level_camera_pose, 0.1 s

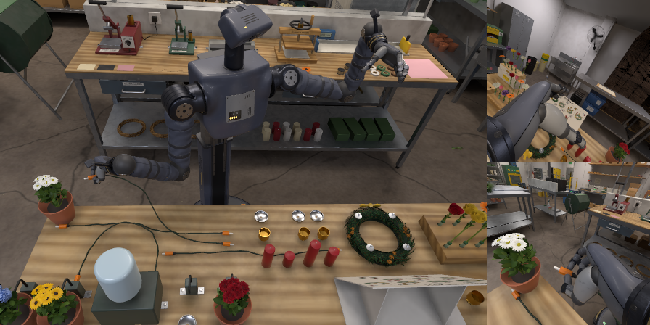R -508 930 808, -52 85 -13, -45 -13 89, 3, tips 18 34 107, 18 59 109, 6 45 62, -10 43 56, -22 42 51. L 496 508 961, -46 40 -79, -80 20 56, 96, tips 15 12 123, 21 -106 124, 4 -106 125, -13 -107 122, -28 -104 102. Base. Camera 1114, 5 71 71, 100 -7 0
R373732452448585487455487589003t500500500i500500500m500500500r500500500l500500500 L624627490454540421420520556096t500500500i500500500m500500500r500500500l500500500 B500500500

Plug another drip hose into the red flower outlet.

R367730461445584498468481593000t504526481i506475480
